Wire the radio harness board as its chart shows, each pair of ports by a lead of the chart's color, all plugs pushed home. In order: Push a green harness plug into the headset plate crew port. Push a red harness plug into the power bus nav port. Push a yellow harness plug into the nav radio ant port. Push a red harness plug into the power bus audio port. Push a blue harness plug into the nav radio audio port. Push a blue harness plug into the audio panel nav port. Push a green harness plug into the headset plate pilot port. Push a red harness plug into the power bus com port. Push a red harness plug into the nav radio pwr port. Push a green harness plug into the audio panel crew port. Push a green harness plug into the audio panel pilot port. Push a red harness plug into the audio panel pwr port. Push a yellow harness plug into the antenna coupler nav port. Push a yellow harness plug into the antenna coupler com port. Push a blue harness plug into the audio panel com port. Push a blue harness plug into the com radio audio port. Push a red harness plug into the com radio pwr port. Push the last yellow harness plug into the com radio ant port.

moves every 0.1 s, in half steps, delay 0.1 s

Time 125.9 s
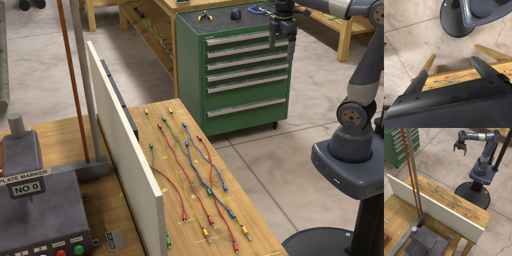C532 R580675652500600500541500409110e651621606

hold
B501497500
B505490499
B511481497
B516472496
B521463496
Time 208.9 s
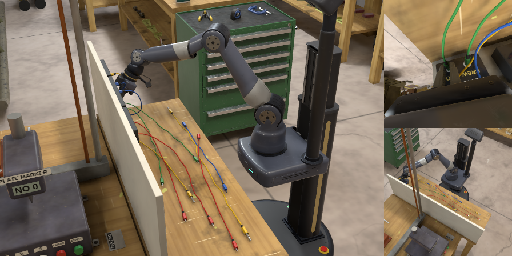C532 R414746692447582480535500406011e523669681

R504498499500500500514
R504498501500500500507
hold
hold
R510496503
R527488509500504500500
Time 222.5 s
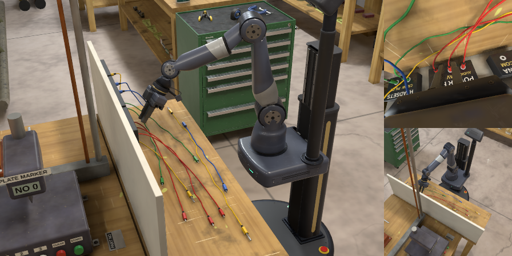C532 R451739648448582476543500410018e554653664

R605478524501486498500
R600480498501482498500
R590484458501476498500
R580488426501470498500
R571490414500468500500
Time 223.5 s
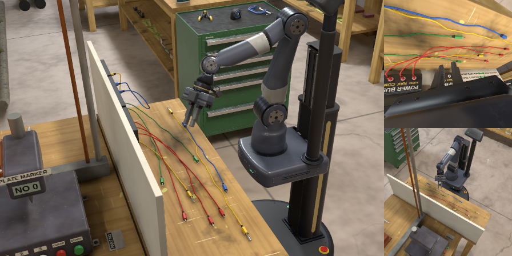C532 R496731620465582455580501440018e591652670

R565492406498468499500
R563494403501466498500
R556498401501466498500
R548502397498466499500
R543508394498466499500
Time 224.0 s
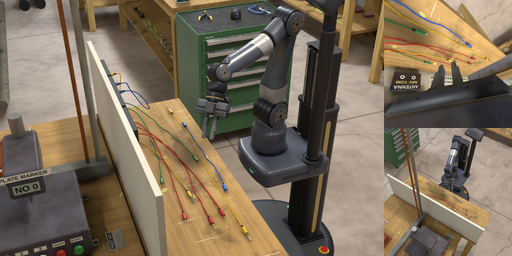C532 R513730594481582447594501467018e588652674

R536510392498466499500
R526516389498468499500
R518520389498470499500
R511524391499470498500
R506530392499470498500
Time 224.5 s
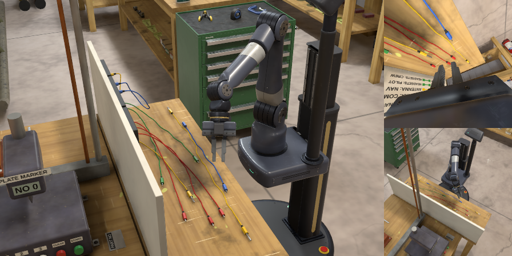C532 R520733568496582443600501493018e572651660

R503536395498470499500
R505544406498472499500
R505554421498476499500
R503550443498482501500
R504538464499486502500
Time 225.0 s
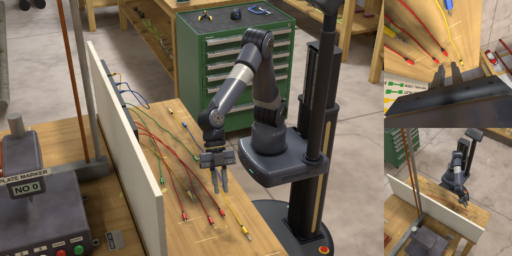C532 R521746540512582444598500521018e557657637

R503522482
R499510496498498499500
hold
R499498502
hold
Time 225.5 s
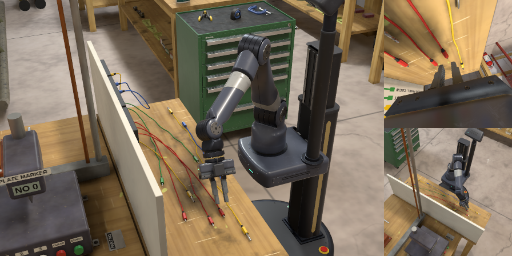C532 R521751536515582445597500526018e553661630

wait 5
R499498504
hold
hold
hold
R499510502500494500500
R498526501500490500500
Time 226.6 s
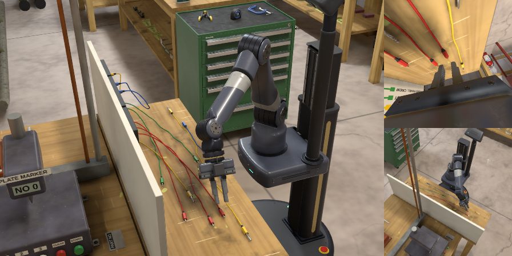C532 R521751536515582445596500527018e553661631

R498538501500490500500
R499544502500492500500
R499536502
R499522502
hold
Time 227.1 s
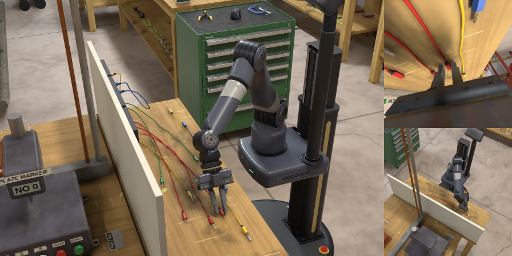C532 R521761536519582446594500533018e549664626

R501504502
hold
R501504502500500500496
hold
R501504502502500499482
R503504503502500499500
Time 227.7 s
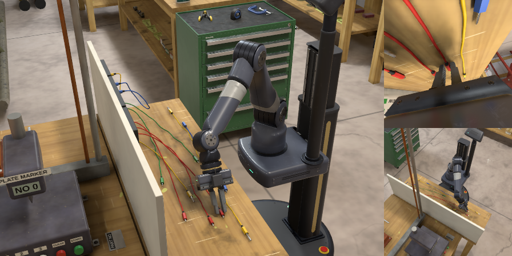C532 R520761536518582445594501533012e549664626

hold
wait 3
R503486505500502500500
R499464510500508500500
R490446530500514500500
R480442557500518500500
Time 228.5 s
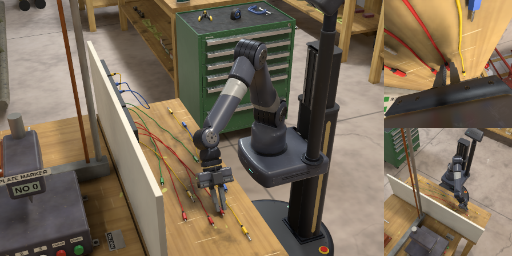C532 R521758536517582445595500530011e550663628

R472450580500518500500
R467464593502518501500
R463468600502518501500
R462470602500518500500
R462470602500518500500
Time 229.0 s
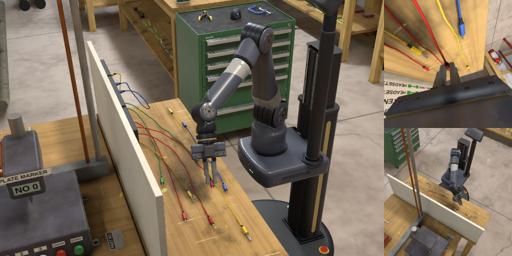C532 R513745558507582443599500513011e558655645

R465470600502518501500
R465472598502518501500
R463472598500518500500
R462470602501518498500
R462470602502518501500
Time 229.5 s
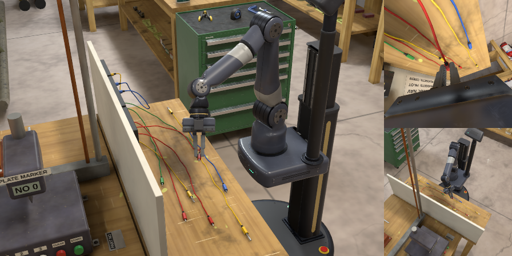C532 R503737585497582442600500496011e568651660

R463472600502518501500
R463472600502520501500
R463470600502518501500
R463470600500518500500
R461470599500518500500
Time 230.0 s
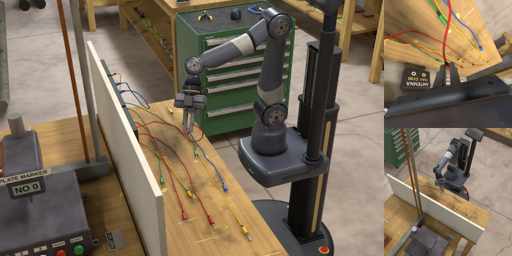C532 R493729613487582444598500478011e576651666

R460470601502518501500
R460470603502520501500
R463472600500518500500
R462470602500518500500
R460470603502518501500
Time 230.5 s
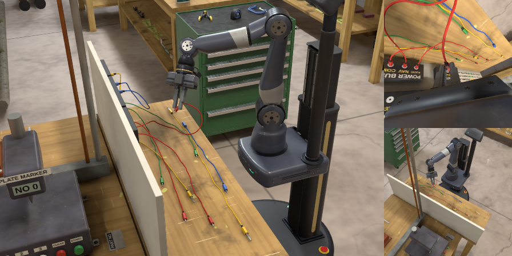C532 R483721640478582447592500462011e577651665

R460474601502518501500
R459474605500518500500
R460478601500518500500
R460478603502518501500
R458478603502520501500
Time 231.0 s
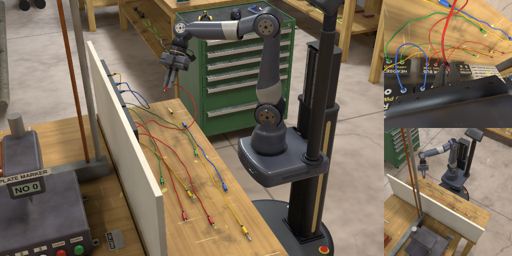C532 R472714668469582451585500447011e569651668

R453480597500522500500
R442480584500526500500
R428478568502532501500
R418484534502536501500
R410492505499538502500
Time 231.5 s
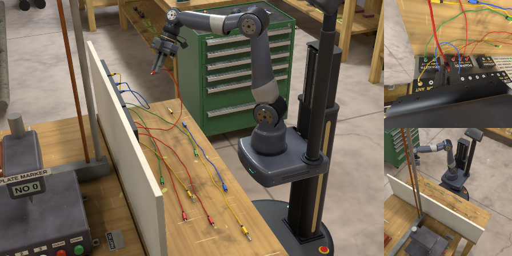C532 R458708692460582460570500429011e556653676

R400504487499538502500
R396516480502536501500
R402522478502530501500
R415522477499524502500
R440516484499518502500
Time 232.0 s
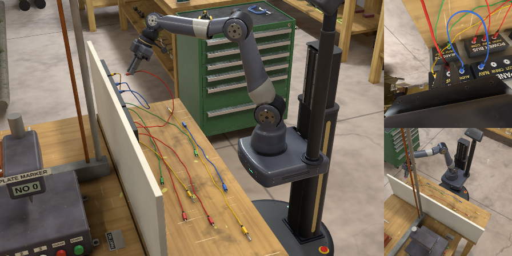C532 R431710691449583476543500410011e541658677

R462512488499512502500
R483504493
R495500497
hold
hold
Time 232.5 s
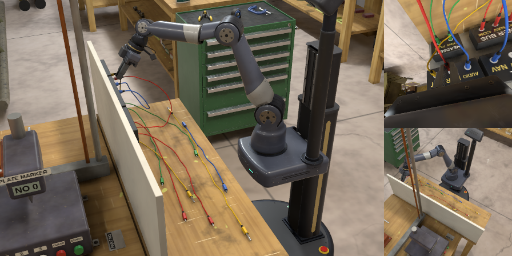C532 R422713688446582480534500406011e535661677

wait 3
R504500499
hold
R502498499
hold
hold
R493498496
R485500494
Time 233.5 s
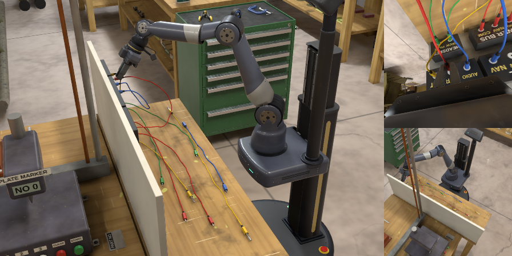C532 R422713688446582480534500406011e535661677

R485500494
R487500494
R485498494
R484498491
R482498491
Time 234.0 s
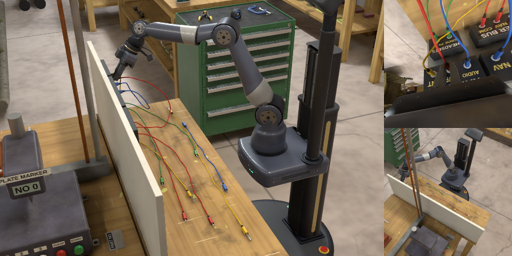C532 R418713687447582481534500406011e532663677

R481498493
R485498494
hold
hold
R497498497
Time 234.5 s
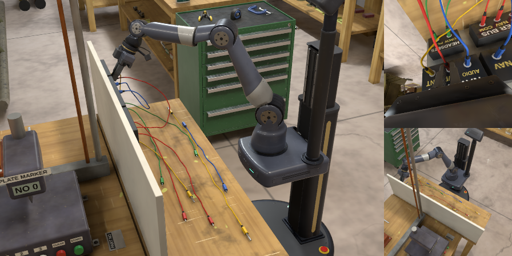C532 R417713686448583481534500406011e529664677

R504498499
R506498500
hold
R504498499500500500500
hold
R504498499500500500514
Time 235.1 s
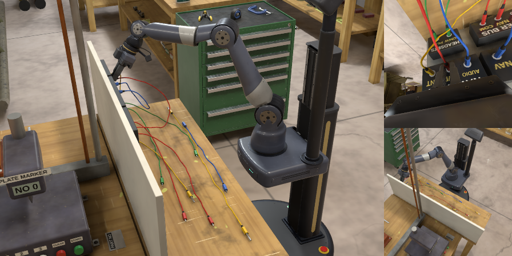C532 R417713686446582481534500406011e531663677

R504498499500500500507
hold
hold
R506498502
R517492507500496500500
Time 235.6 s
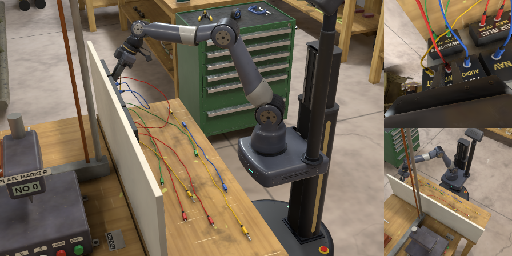C532 R417713686446582481534500406018e531663677

R535484509500492500500
R559482504500488500500
R579486492500482500500
R587502470500476500500
R586520449500474500500
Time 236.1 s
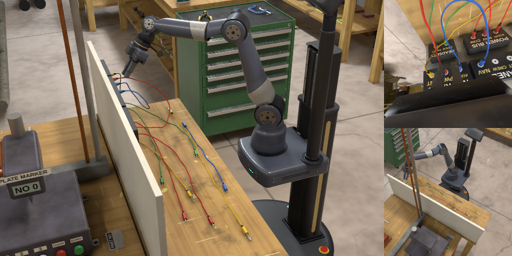C532 R432710686448582475545501411018e541658676

R585528438500476500500
R586530436499474498500
R580530433499474498500
R574532427500472500500
R565532420500470500500
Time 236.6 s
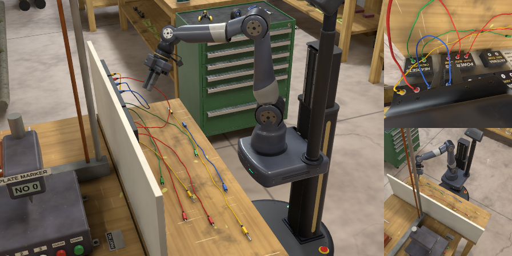C532 R454718668456582463565500424018e559652670

R558534414501470498500
R547532411501470498500
R538532405498470499500
R525532401498470499500
R515532398500470500500
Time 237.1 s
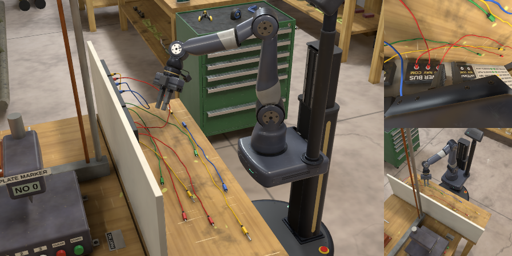C532 R468728643468582452584500445018e566651666

R509530399501470498500
R505530398498470499500
R502530399498470499500
R502530399500472500500
R502528399500472500500
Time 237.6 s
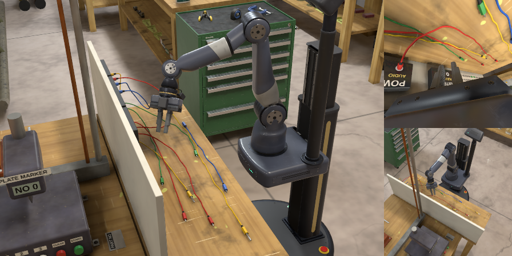C532 R469736618482582446595500469018e556653662

R503528397498470499500
R502532399498472499500
R501534403498474499500
R501532413498478501500
R499530425499482502500
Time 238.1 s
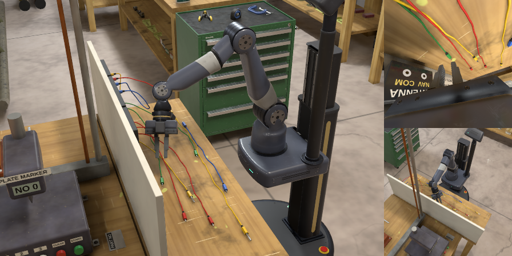C532 R470746587499582443600500497018e542658652

R500524446500486500500
R501516467498492499500
R500506485
R501500496
hold
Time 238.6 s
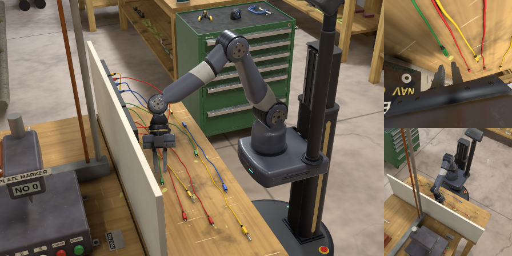C532 R470751576503582443600500506018e535663645

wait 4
R501498504
hold
R499498502
hold
hold
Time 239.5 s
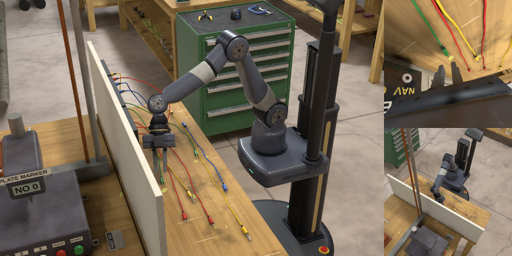C532 R470750577503582443600500505018e535663645

R503510505500492500500
R502522509500486500500
R499536510500486500500
R500544508500488500500
R500540506500492500500
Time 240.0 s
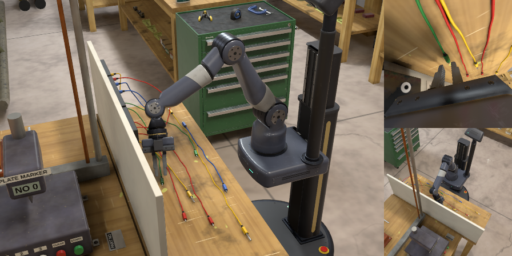C532 R470757578508582443599500514018e532665644

R501526502
hold
hold
R501504502
R501504502500500500496
hold
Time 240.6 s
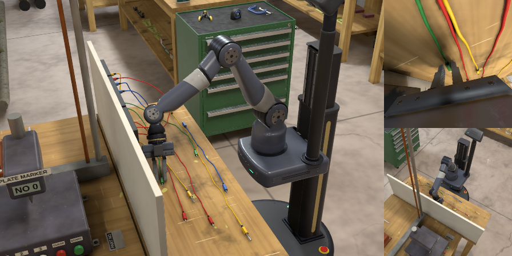C532 R470761578509582443599500517018e529667643

hold
R504504501502500499485
hold
hold
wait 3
R503486503501504498500
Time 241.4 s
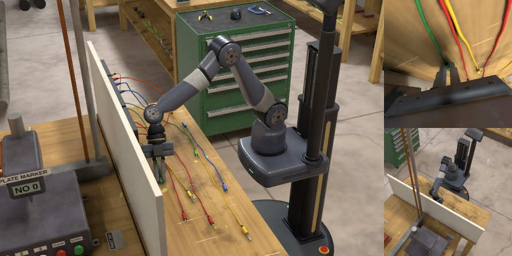C532 R470761578509582444599501517011e529667643

R503466505501508498500
R495444519500516500500
R488436538500524500500
R480436559499530502500
R476448572500534500500
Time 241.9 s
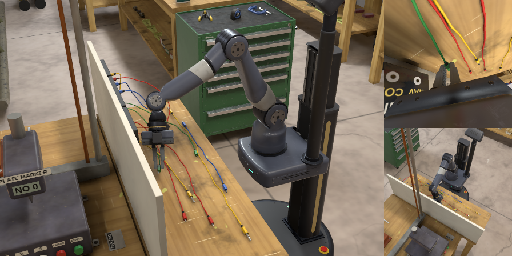C532 R468749584501582443600500502011e535662647

R473454576500536500500
R471454577500536500500
R473454578500536500500
R474456574500536500500
R473454576502536501500
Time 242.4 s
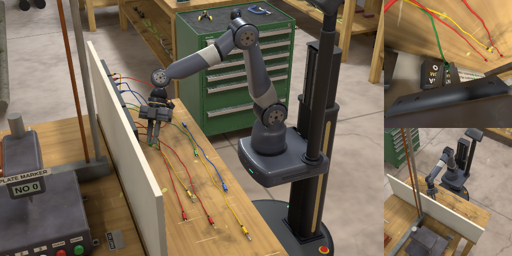C532 R460736605482582445595500468011e546656657

R475456576502536501500
R474456574500536500500
R474458572500534500500
R474458572500536500500
R476458572500536500500
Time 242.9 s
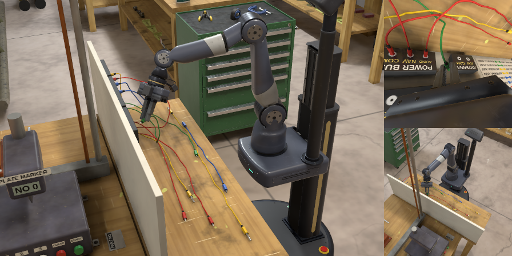C532 R454725623466582454581500441011e554653662

R476458572502536501500
R474458572502536501500
R473460569500536500500
R471466563500536500500
R464482542501532502500
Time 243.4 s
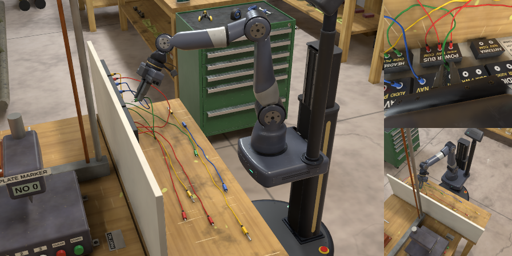C532 R447714643453582468556500417011e558652665

R457500520501526502500
R463506507500520500500
R477506502500514500500
R489502501
hold
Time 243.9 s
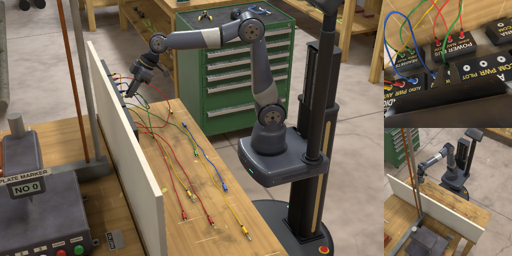C532 R437713649446582480535500406011e553654664

hold
R502500501
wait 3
R494500498
R485500494500502500500
R483502493
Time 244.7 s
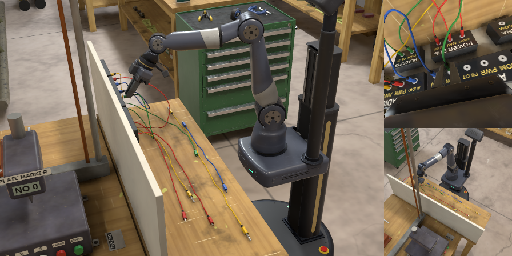C532 R436713649446582480535500406011e552654664

R485500496
R483498495
R481498493
R481498493
R483498493
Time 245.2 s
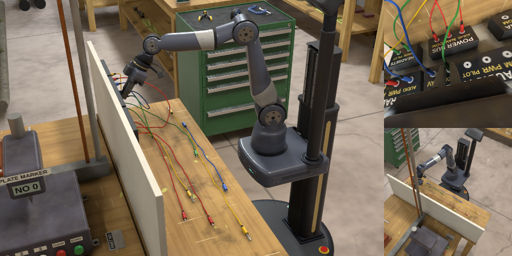C532 R432713647446582481534500406011e547655664

R483500493498500501500
hold
hold
R498500499
R504500501
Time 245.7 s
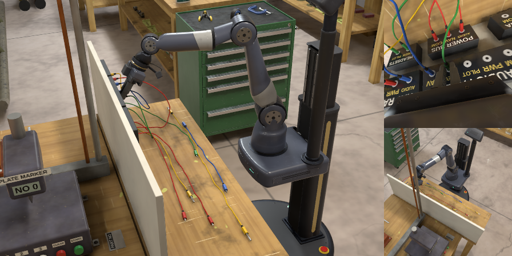C532 R430713647447583481534500406011e545656663

hold
hold
R504498501500500500515
R504498501500500500507
hold
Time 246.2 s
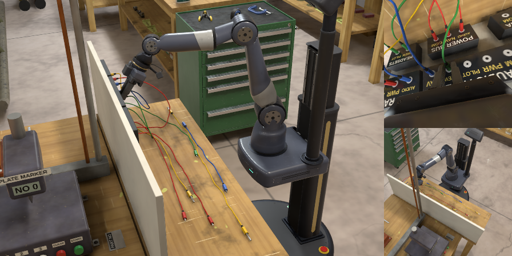C532 R431713647446582480534500406020e547655664

hold
R503498503500498500500
R517492507500496500500
R536482512500494500500
R559472520500488500500
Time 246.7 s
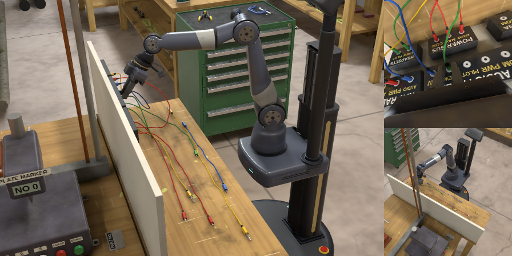C532 R432713647446582480535500406018e548655664

R578468527500482500500
R596472528500476500500
R600486521500472500500
R595516501501466498500
R589544478501462498500
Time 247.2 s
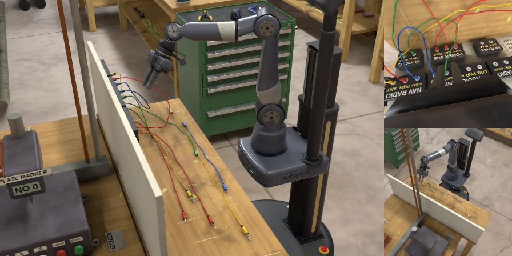C532 R457707653451581469555500416018e567651666

R574562462500464500500
R564566455500464500500
R554560453501462498500
R549548455501462498500
R546542459498462499500
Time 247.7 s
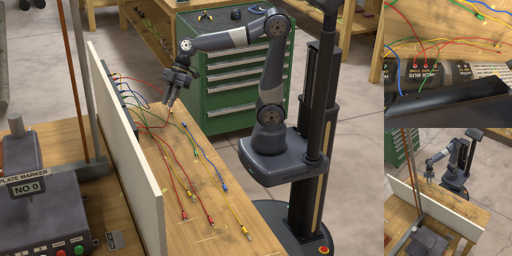C532 R475723642466582454580500441018e576651665

R543536462498462499500
R541532463500462500500
R541528463500462500500
R541528463501462498500
R540528465501462498500
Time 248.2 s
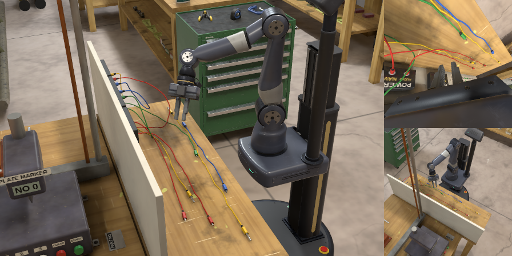C532 R487732631484582445596500473018e574651665

R540532465500462500500
R540538465500464500500
R538550467498466499500
R533558471498472499500
R526552480500480500500
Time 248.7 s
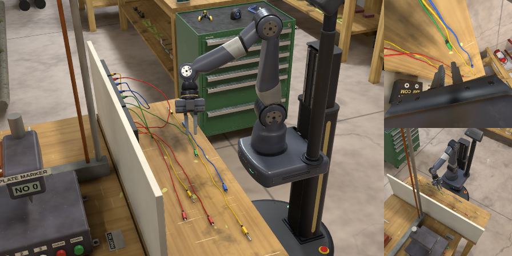C532 R498744622504582443600500507018e568651665

R516534488500488500500
R505516495
R502504501500498500500
hold
hold
